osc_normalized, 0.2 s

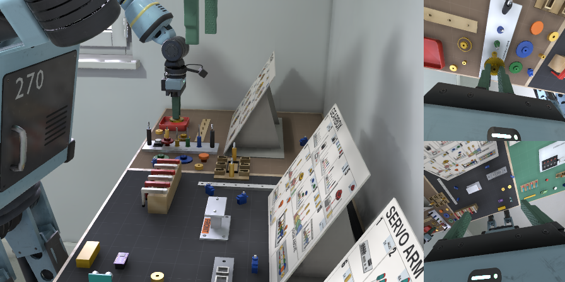R 430 -43 479, 0 0 -100, 0 -100 0, 110. L 175 592 123, -1 0 -100, 14 -99 0, 17. Base. Camera 650 -871 600, -22 91 -35, 97 24 0

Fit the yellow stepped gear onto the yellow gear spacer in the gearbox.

[0.000, 0.000, 0.000, 0.000, 0.000, 0.000, -1.00, 0.004, 0.005, -0.063, 0.000, 0.000, 0.042, 0.85, 0.000, 0.000, 0.000]
